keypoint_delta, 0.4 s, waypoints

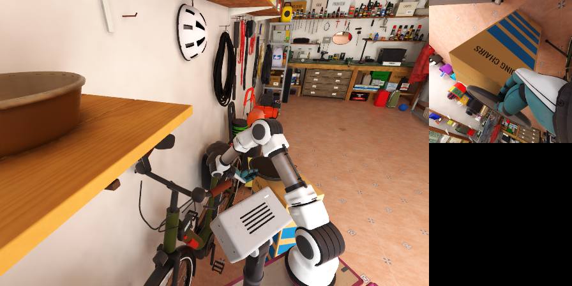R 232 710 946, 93 -25 26, 24 97 6, 4, tips 15 37 124, 19 56 125, 4 56 123, -12 54 121. Camera 1666, 0 48 88, 100 1 0

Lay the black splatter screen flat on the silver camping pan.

R486439481496499509494490509t504528487i501483492m500497498r501497499
